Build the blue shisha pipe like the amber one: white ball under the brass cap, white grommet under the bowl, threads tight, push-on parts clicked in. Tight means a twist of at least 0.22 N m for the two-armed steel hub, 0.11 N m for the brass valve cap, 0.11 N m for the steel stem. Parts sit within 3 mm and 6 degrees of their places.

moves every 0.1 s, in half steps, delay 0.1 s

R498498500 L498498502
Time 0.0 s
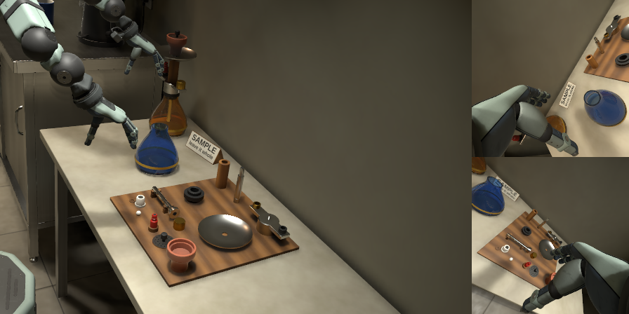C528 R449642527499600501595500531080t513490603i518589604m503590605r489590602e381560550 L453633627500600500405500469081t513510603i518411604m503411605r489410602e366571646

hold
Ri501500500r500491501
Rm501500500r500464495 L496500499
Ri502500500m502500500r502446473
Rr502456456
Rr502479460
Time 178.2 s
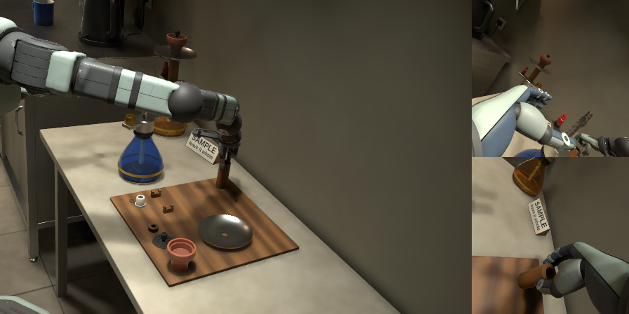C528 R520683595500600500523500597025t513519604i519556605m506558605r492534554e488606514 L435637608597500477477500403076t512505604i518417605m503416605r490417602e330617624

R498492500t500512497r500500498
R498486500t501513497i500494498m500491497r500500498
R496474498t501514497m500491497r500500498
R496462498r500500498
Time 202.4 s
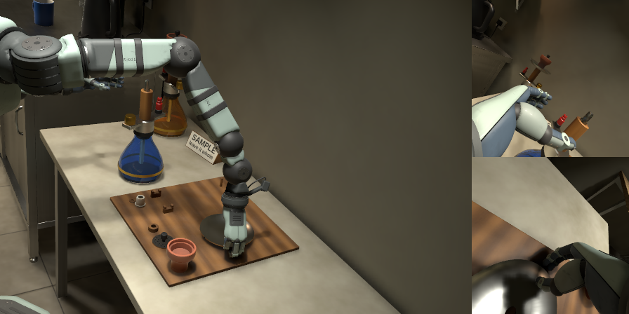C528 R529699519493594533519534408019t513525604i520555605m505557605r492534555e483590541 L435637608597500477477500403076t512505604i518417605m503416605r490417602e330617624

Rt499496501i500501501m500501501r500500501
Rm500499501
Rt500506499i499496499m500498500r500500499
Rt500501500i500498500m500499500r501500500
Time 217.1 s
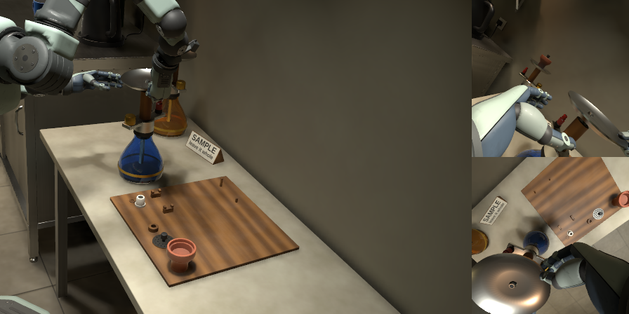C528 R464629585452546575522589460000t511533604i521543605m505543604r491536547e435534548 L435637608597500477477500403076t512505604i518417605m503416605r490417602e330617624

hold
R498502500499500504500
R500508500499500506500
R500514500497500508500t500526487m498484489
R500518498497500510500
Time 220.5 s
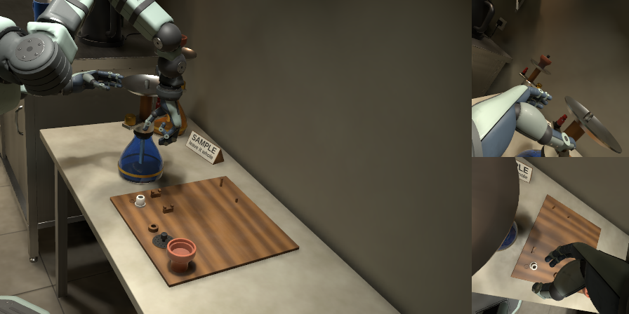C528 R469655566443581488581558510041t512512604i520566605m505566605r492534555e427555573 L435637608597500477477500403076t512505604i518417605m503416605r490417602e330617624

R490544485514420470500e518484482
R490546483520418472500e542498489
R490548483523420477500
R490546483525424481500
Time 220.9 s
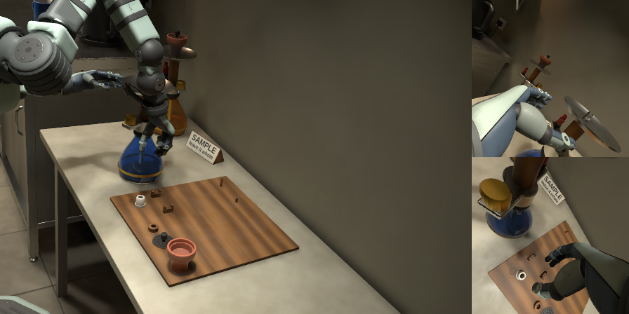C528 R468665563475593473568537563041t512512604i520566605m505566605r492534555e430553571 L434637608597500477477500403076t512505604i518417605m503416605r490417602e330617624

R492542483524430487500
R491542479524432489500
R489544476525432493500
R489546478525436495500
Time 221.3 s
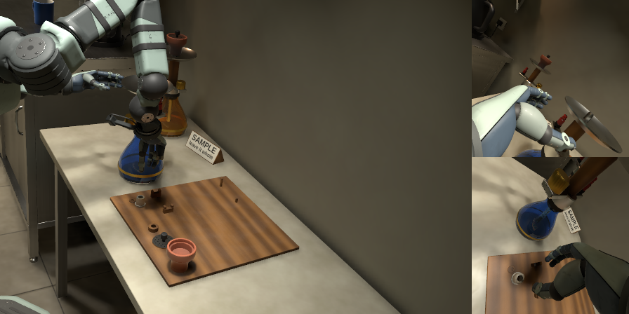C528 R467675559495599484529517594041t512512604i520566605m505566605r492534555e455560563 L435637608597500477477500403076t512505604i518417605m503416605r490417602e330617624

R489550478523444497500
R486548482518454498500
R488538486512470500500
R493524491506484499500
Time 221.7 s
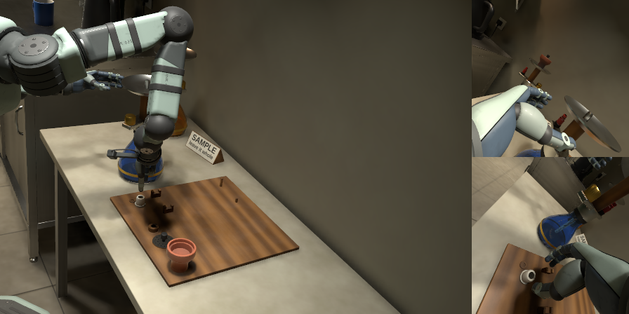C528 R465685556500600499492501600041t512512604i520566605m505566605r492534555e476575547 L435637608597501477477500403076t512505604i518417605m503416605r490417602e330617624

R495512495
hold
hold
R500504500
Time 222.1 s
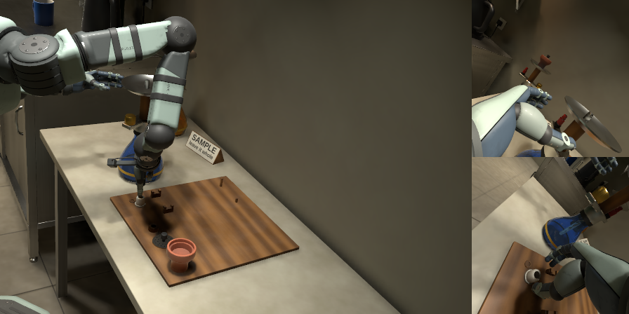C528 R464688555500600500488500599041t512512604i520566605m505566605r492534555e479580545 L435637608597500477477500403076t512505604i518417605m503416605r490417602e330617624

R500510502
R499520504
R499528506500500502500t500503500i500498500m500499500
R500532502t500506500i500495500m500495500
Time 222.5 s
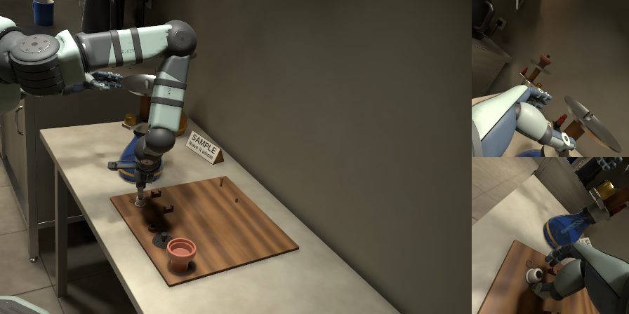C528 R465691556500600500488500599041t512512604i520566605m505566605r492534555e479582545 L435637608597500477477500403076t512505604i518417605m503416605r490417602e330617624

R498532500i500495500
R498524500t500505500i500495500m500495500
R498514500t500504500i500495500m500495500
R498506500t500504500i500495500m500495500
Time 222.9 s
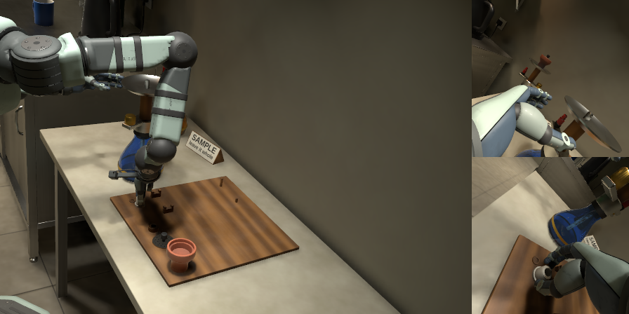C528 R465698557499600500488500599029t513519604i520560605m505561605r492534555e480588545 L435637608597501477477500403076t512505604i518417605m503416605r490417602e330617624

Rt500504500i500495500m500495500
Rt500504500i500495500m500495500
Rt500504500i500495500m500495500
Rt500504500i500494500m500495500
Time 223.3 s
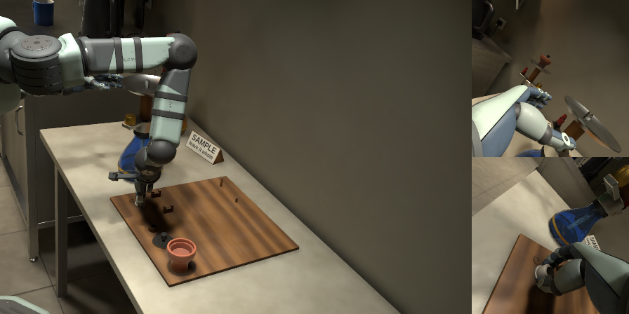C528 R465698557499600500488500599019t513523605i520554606m505555605r492534555e481589545 L435637608597500477477500403076t512505604i518417605m503416605r490417602e330617624

Rt500499500i500496500m500501500
Rt501511497i499495498m500496498r500500499
Rt502522492i498492496m500491495r500500497
Rt503525490i498490495m499489495
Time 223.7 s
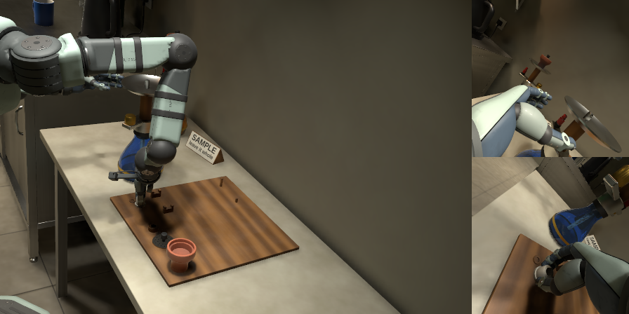C528 R465698557499600500488500599015t513524604i520552605m505553605r492534554e480589545 L435637608597500477477500403076t512505604i518417605m503416605r490417602e330617624

Rt502519494i499492497m499491497
Rt502518493i499491497r500500498
R498492500t501519493m500490496r500500498
R498480500i498490497r500500498
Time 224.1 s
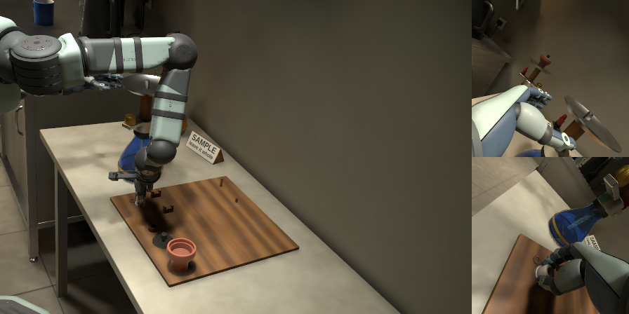C528 R465698557499600500488500599014t513525604i520552605m505553605r492534552e480589545 L435637608597500477477500403076t512505604i518417605m503416605r490417602e330617624

R496458499500498500500r500500498e488464513
R496434499500496500500t502520492m500489495r500500498
R498408504500494500500t502521492i498489496r500501498
R497388508500490498500r500501498
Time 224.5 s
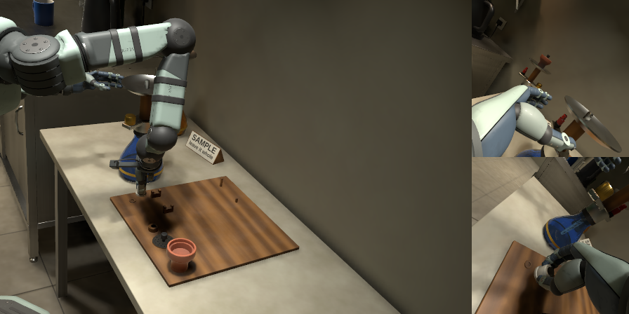C528 R465687557499600500486500599014t513526604i520552605m505553605r492534549e478581547 L435637608597500477477500403076t512505604i518417605m503416605r490417602e330617624

R495376511500488498500t502523491i498488495m500488494
R494372515500488500500t502525490i498487495m499487494r500501499
R495374522500486500500r500501499
R494376530500486500500e397402505
